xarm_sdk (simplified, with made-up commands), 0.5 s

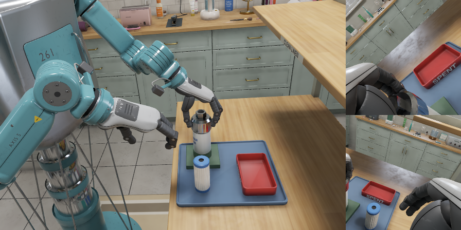R 421 -166 1035, -3 40 -91, 99 10 1, 64, tips 15 7 125, 21 86 126, 4 87 125. L 488 54 942, 0 0 -100, -96 -27 0, 51, tips 16 -14 124, 21 -79 125, 4 -80 126. Base. Camera 621 -611 1378, -26 82 -51, 96 26 -9
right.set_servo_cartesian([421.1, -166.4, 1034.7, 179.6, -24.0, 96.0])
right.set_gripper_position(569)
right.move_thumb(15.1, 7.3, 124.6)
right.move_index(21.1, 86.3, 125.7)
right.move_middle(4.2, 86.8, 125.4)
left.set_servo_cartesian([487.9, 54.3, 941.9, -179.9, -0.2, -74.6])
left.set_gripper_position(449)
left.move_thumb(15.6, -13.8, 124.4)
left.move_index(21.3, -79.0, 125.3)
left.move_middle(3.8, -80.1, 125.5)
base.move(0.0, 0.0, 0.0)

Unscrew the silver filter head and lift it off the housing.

right.set_servo_cartesian([421.2, -166.3, 1034.6, 179.6, -24.0, 96.0])
right.set_gripper_position(574)
right.move_thumb(15.2, 6.9, 124.6)
right.move_index(21.1, 86.0, 125.5)
right.move_middle(4.2, 86.4, 125.4)
left.set_servo_cartesian([488.3, 55.1, 941.9, -179.9, -0.1, -33.2])
left.set_gripper_position(487)
left.move_thumb(15.8, -12.2, 124.5)
left.move_index(21.5, -81.2, 125.1)
left.move_middle(3.7, -82.2, 125.5)
base.move(-0.2, 0.1, 0.0)
